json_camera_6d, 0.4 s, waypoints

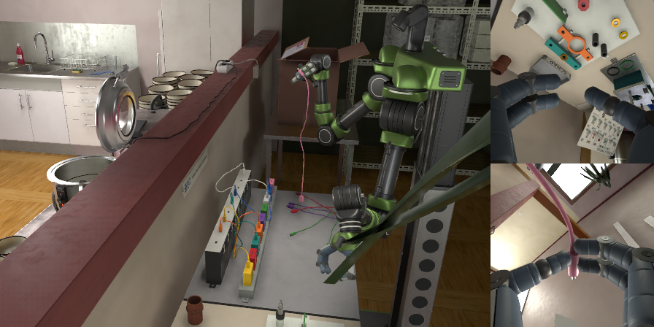R 242 -379 1927, -24 26 -94, 78 -52 -35, 3, tips 0 -10 126, 12 10 130, -12 11 130. L 241 326 1298, -40 89 22, 52 42 -75, 25, tips 0 21 129, 12 -20 131, -12 -20 130. Base. Camera 1097, 1 -92 -39
{"right": {"position": [0.242, -0.379, 1.927], "rotation": [0.577, 0.813, 0.078, 0.780, -0.521, -0.346], "gripper": 0.003, "thumb": [0.000, -0.010, 0.126], "index": [0.012, 0.010, 0.130], "middle": [-0.012, 0.011, 0.130]}, "left": {"position": [0.241, 0.326, 1.298], "rotation": [0.755, 0.187, 0.629, 0.517, 0.421, -0.745], "gripper": 0.025, "thumb": [0.000, 0.021, 0.129], "index": [0.012, -0.020, 0.131], "middle": [-0.012, -0.020, 0.130]}, "base": [0.000, 0.000, 0.000]}

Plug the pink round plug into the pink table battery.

{"right": {"position": [0.242, -0.379, 1.927], "rotation": [0.578, 0.812, 0.078, 0.780, -0.522, -0.346], "gripper": 0.000, "thumb": [0.000, 0.001, 0.120], "index": [0.012, 0.000, 0.124], "middle": [-0.012, 0.000, 0.124]}, "left": {"position": [0.241, 0.326, 1.298], "rotation": [0.755, 0.186, 0.629, 0.517, 0.422, -0.745], "gripper": 0.025, "thumb": [0.000, 0.021, 0.129], "index": [0.012, -0.020, 0.131], "middle": [-0.012, -0.020, 0.130]}, "base": [0.000, 0.000, 0.000]}
